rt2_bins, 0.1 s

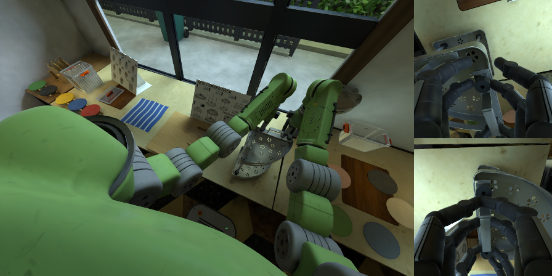R 615 -152 337, 0 0 -100, -100 -2 0, 0, tips 18 -7 142, 18 3 141, -18 16 146, -18 -10 145. L 613 -24 318, 0 0 -100, 97 -23 0, 30, tips 18 23 147, 18 -23 147, -18 -21 145, -18 18 145. Base. Camera 98 30 905, 47 24 -85, 45 -89 0

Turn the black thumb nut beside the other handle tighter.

0 128 128 128 128 128 128 255 128 122 131 128 135 132 128 136 132 128 120 133 128 128 128 128 128 128 195 128 128 128 128 128 128 128 128 128 128 129 129 128 128 128
